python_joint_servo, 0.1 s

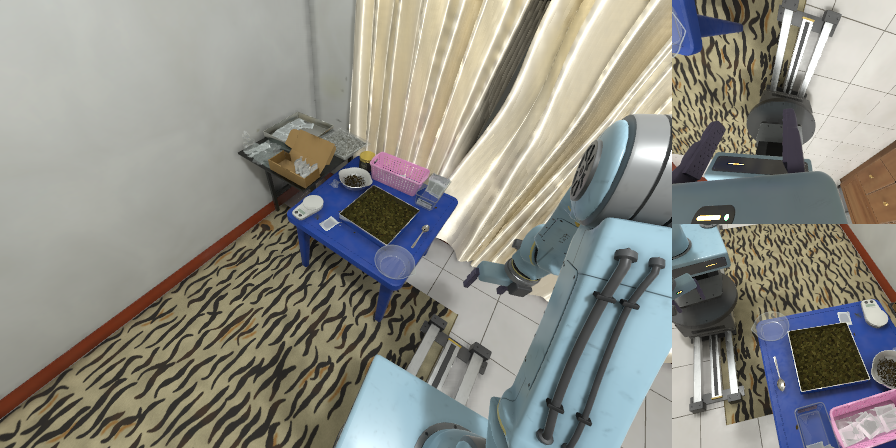R joints -21 31 -26 127 25 33 122, 461 4 212, 2 4 -100, 30 -95 -3, 72. Torso joints 269. Base. Camera 6 223 812, 56 32 -77, 50 -87 0
arm.servo_j([-0.360, 0.533, -0.459, 2.212, 0.433, 0.574, 2.132])
arm.gripper.move(0.072)
torso.move(0.269)
base.move(0.000, 0.000, 0.000)

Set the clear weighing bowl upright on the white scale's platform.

arm.servo_j([-0.358, 0.533, -0.458, 2.212, 0.433, 0.574, 2.131])
base.move(0.024, -0.003, 0.109)
